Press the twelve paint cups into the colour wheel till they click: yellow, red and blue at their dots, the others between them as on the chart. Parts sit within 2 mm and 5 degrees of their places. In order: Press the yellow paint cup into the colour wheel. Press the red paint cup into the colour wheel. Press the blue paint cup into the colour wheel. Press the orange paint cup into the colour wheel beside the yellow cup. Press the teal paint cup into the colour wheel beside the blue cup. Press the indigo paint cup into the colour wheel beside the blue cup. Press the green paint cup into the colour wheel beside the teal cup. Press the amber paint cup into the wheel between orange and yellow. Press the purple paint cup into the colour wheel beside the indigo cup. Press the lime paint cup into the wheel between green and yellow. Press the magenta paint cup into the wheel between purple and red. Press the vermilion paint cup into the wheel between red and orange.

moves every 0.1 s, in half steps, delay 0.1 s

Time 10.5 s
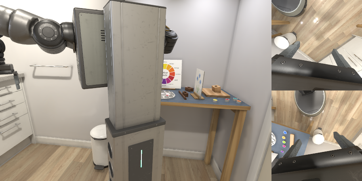C516 R449532472500600500407500463110e494440508 L333550434500600500407500464110e333457378

B500500416
B500500419
B500500421
B500500424
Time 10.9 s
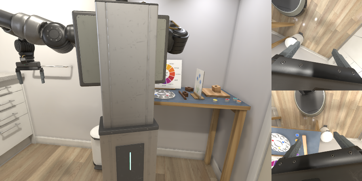C516 R466532479500600500401500487110e519440504 L345550470500600500401500487110e331457416

B500500427
B500500432
B500500436
B500500441
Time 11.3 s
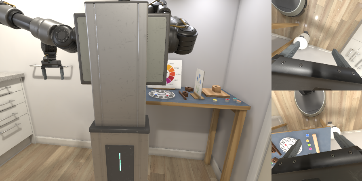C516 R483531481500600500400500508110e539440495 L362550498500600500400500508110e338457448

B500500446
L499500497 B500500451
B500500456
B500500462
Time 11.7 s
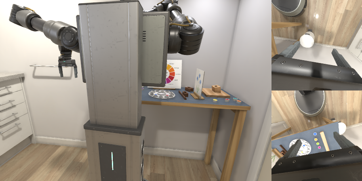C516 R495532481500600500403500522110e553440486 L378550516500600500403500522110e346457469

L498500499 B500500467
R498500499 B500500474
B500500480
B500500487
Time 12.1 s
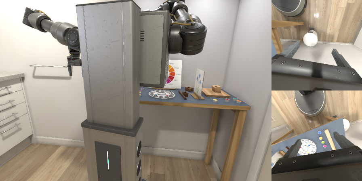C516 R501532480500600500405500530110e559440481 L387550525500600500405500530110e352457481

L498500499 B500500493
hold
hold
hold
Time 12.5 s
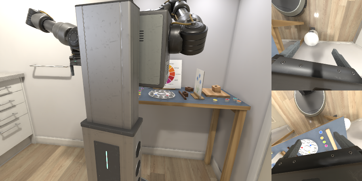C516 R502532480500600500405500532110e560440480 L388550526500600500405500532110e353457482

R512500499500502500460
R526500497500506500460
R549502495500512500460
R572502493500518500500
R593502492500526500460
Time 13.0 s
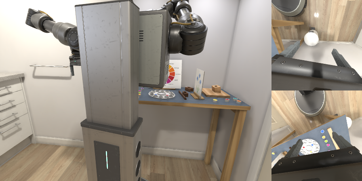C516 R508532480500600500407500537087e569440479 L388550526500600500405500532110e353457482

R605500489500532500460
R610498489500536500472
R610496489500538500500e605500453
R605496489498538499500e599500448
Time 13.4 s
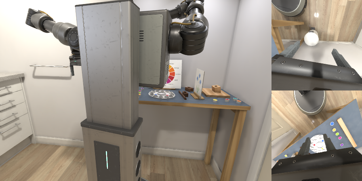C516 R530532478499600501418499557038e591441472 L388550526500600500405500532110e353457482

R601494489498538499500e591502444
R596494489498540499500e586506442
R594494490501540498500e580504436
R592494489501538498500e568492429
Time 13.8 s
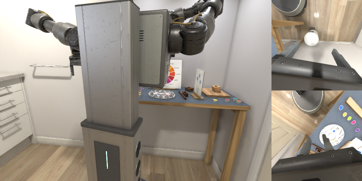C516 R551531476499600500437500578038e610442460 L388550526500600500405500532110e353457482

R588494492500538500500e560488427
R587492491500538500500e559500429
R586494493498538499500e552500430
R586494493499538497500e543494430
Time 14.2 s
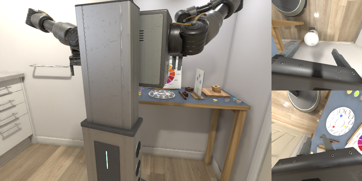C516 R569529475499600500461500592038e623441445 L388550526500600500405500532110e353457482

R585494495501538498500e539500434
R583494494501540498500e541512438
R583496494500538500500e531508440
R587498495500538500500e522500442
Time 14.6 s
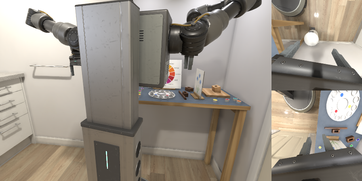C516 R586528474500600500488500599038e631442432 L388550526500600500405500532110e353457482

R586498497500538500500
R583498498501538498500
R586500502499540497500
R587502504499540497500
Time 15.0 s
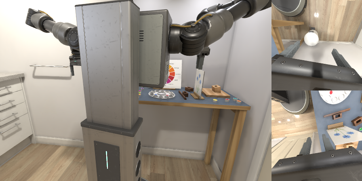C516 R604528474499600500515500599038e636445422 L388550526500600500405500532110e353457482

R586506506500538500500
R585516508501538498500e513520482
R583526512501538498500e510520494
R577544515501538498500
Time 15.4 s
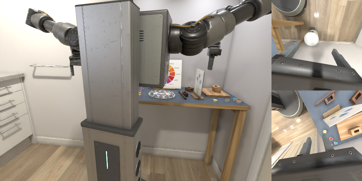C516 R622530475500600500542500591038e639450418 L389550526500600500405500532110e353457482

R566562514500538500500
R553582515499538497500
R540594515501538498500
R526604510501538498500
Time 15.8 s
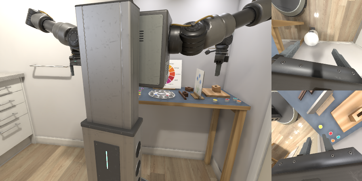C516 R635544478500600499565501576038e642459421 L389550526500600500405500532110e353457482

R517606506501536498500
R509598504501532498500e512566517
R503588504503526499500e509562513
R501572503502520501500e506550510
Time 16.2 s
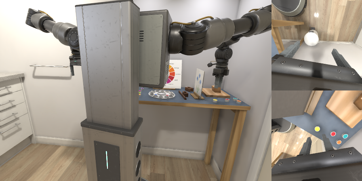C516 R638564480500600499582500558038e644472425 L388550526500600500405500532110e353457482

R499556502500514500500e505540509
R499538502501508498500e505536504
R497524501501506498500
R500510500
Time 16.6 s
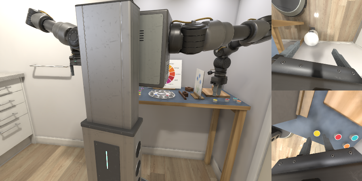C516 R638575480500600500587500550038e645479426 L388550526500600500405500532110e353457482

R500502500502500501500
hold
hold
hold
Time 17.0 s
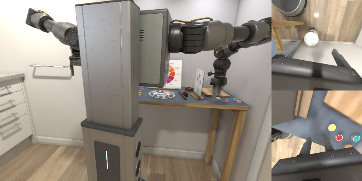C516 R638576480500600500587500549038e645479426 L388550526500600500405500532110e353457482

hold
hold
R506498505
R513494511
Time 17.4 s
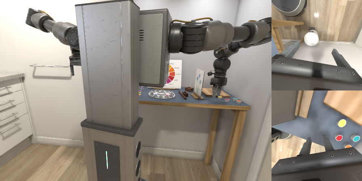C516 R639576480500600500587500549038e645479426 L388550526500600500405500532110e353457482

R523488522
R532484531
R537488538
R540494537
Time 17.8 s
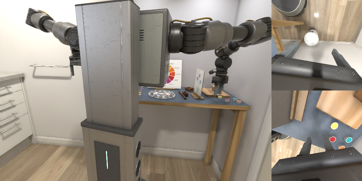C516 R645573486500600500587500549038e644478430 L388550526500600500405500532110e353457482

R532506531
R524514523
R514516511
R506512505
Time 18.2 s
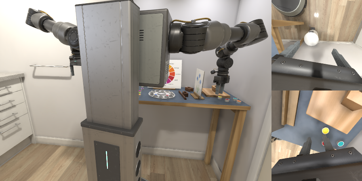C516 R650575491500600500587500549038e641480436 L389550526500600500405500532110e353457482

hold
hold
hold
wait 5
R504494502500504500500
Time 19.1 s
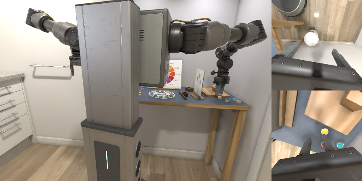C516 R650576491500600500587500549038e641480436 L388550526500600500405500532110e353457482

R508488506500508500500
R517484515500516500500
R524486523500524500500
R526498524500526500500
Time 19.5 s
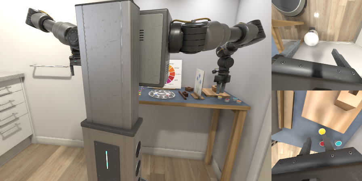C516 R653573494500600500592500540038e640480439 L388550526500600500405500532110e353457482

R520512519498522499500
R513516511498514499500
R505514504500508500500
hold
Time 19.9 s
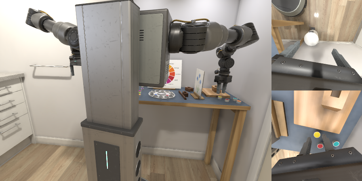C516 R656576497500600499596500529038e638482443 L388550526500600500405500532110e353457482

hold
hold
hold
hold
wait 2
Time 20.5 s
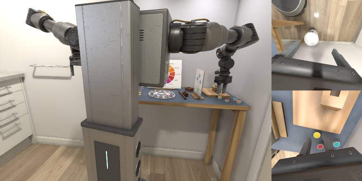C516 R656576497500600500596500529038e638482443 L388550526500600500405500532110e353457482

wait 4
R501508498
R501516498
R500524500
R500526500
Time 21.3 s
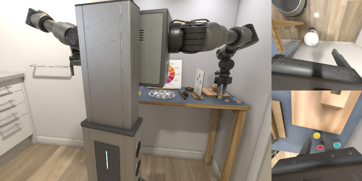C516 R656579497500600500596500529038e638484443 L388550526500600500405500532110e353457482

R500524500
R500520500
R500512500
R500506500
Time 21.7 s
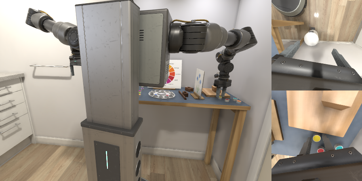C516 R656583497500600500596500529038e638487444 L388550526500600500405500532110e353457482

hold
hold
R500500500
hold
hold
R500500500500500500476
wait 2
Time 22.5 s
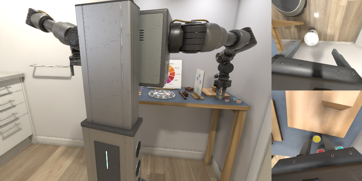C516 R656583497500600500596500529037e638487444 L388550526500600500405500532110e353457482

hold
hold
hold
R499494497
R499486497
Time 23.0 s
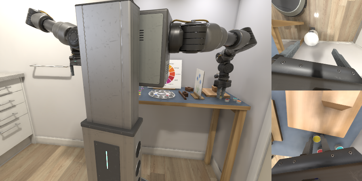C516 R656583497500600500596500529025e638487444 L388550526500600500405500532110e353457482

R492472489
R478462476
R461454457
R444446442502502501500
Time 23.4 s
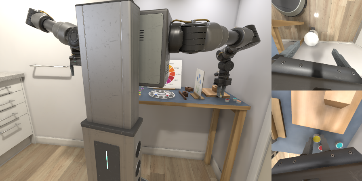C516 R653577493500600500596500529025e641482437 L388550526500600500405500532110e353457482

R430442437504502502500
R423442438504502502500e520470423
R417442446504502502500e514474435
R413442455505504503500e508474446
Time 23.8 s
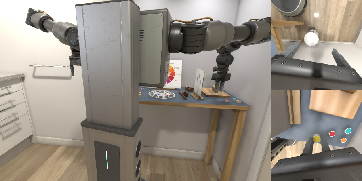C516 R639566481500600503596499527025e646476421 L389550526500600500405500532110e353457482

R408442469505504503500e502468468
R403446480505502503500e495460491
R399450498505502503500e489460517
R397456515505504503500e483460540
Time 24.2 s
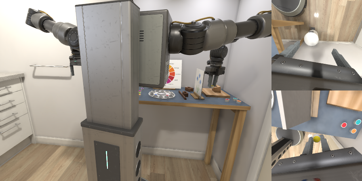C516 R620554475500600508597498525025e646469417 L388550526500600500405500532110e353457482

R396464532505504503500
R399474547504502502500
R404488560502502501500
R408500571499502502500
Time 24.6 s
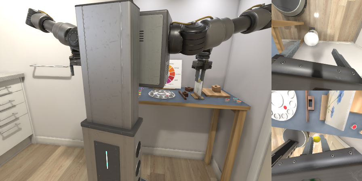C516 R599547482499599512597498523025e639462434 L388550526500600500405500532110e353457482

R416514577497502501500e438488614
R423522581495502502500e431496611
R430530584493504501500
R435536584494504499500
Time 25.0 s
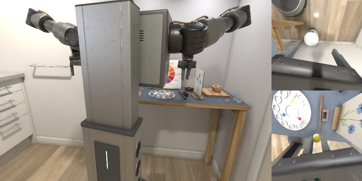C516 R582551497499600508598499521025e624461457 L388550526500600500405500532110e353457482

R441542585494502499500
R446546585494502499500
R449550586494502499500
R450552585496502500500
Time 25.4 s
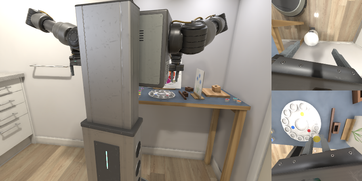C516 R569559514499600502598500519025e608468475 L388550526500600500405500532110e353457482

R454552582498502499500
R462550575498502499500
R469544563
R479538548
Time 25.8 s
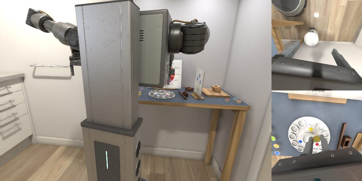C516 R560570530500600499598501518025e591477486 L388550526500600500405500532110e353457482

R486530533
R495522520
R498512508
R501504503
